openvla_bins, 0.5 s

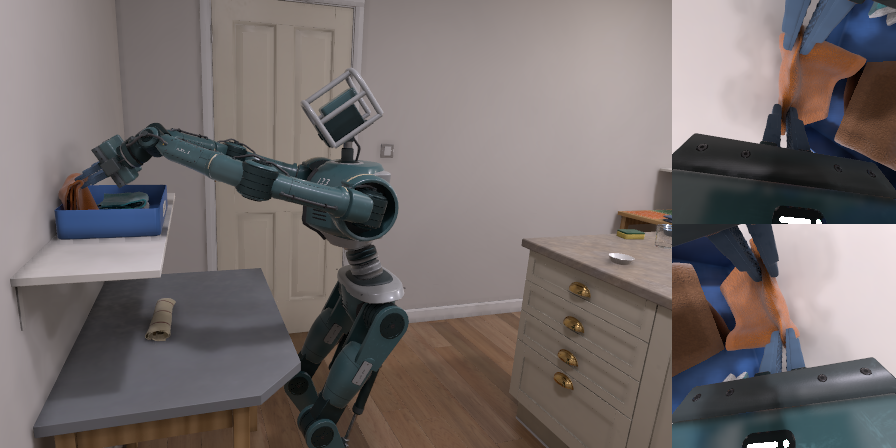R -665 -134 1240, -75 56 -36, -44 -82 -36, 7. L -638 -108 1160, -88 47 4, 45 81 37, 9. Base. Camera 1426, 4 -97 -24

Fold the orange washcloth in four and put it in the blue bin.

142 128 133 132 130 119 14 142 128 133 133 131 118 15 128 128 128
